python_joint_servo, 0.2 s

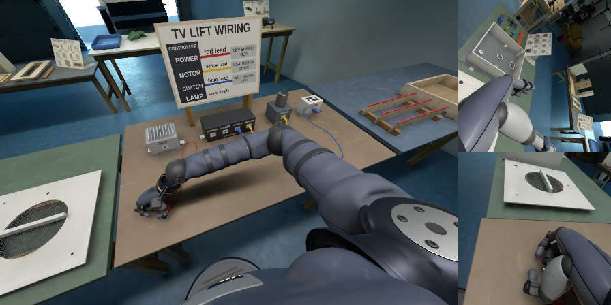R joints 69 15 -96 98 69 -40 31, 386 144 7, -32 17 -93, 48 88 0, 12, tips 17 28 107, 17 67 108, 6 43 74, -10 40 66, -21 39 59. L joints 29 105 4 133 -127 90 0, 452 470 479, 99 10 -11, 13 -91 40, 96, tips 15 12 123, 21 -106 124, 4 -106 125, -13 -107 122, -28 -104 102. Torso joints 695. Base. Head -22 49. Camera 122 -28 563, 61 -24 -76, -37 -93 0
right.servo_j([1.203, 0.263, -1.683, 1.717, 1.205, -0.699, 0.548])
right.gripper.move(0.012)
right.move_thumb(0.017, 0.028, 0.107)
right.move_index(0.017, 0.067, 0.108)
right.move_middle(0.006, 0.043, 0.074)
right.move_ring(-0.010, 0.040, 0.066)
right.move_little(-0.021, 0.039, 0.059)
left.servo_j([0.513, 1.833, 0.067, 2.316, -2.213, 1.567, 0.006])
left.gripper.move(0.096)
left.move_thumb(0.015, 0.012, 0.123)
left.move_index(0.021, -0.106, 0.124)
left.move_middle(0.004, -0.106, 0.125)
left.move_ring(-0.013, -0.107, 0.122)
left.move_little(-0.028, -0.104, 0.102)
torso.move(0.695)
base.move(0.000, 0.000, 0.000)
head.move(-0.380, 0.861)

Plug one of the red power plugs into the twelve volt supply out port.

right.servo_j([1.189, 0.266, -1.688, 1.696, 1.203, -0.684, 0.529])
right.gripper.move(0.013)
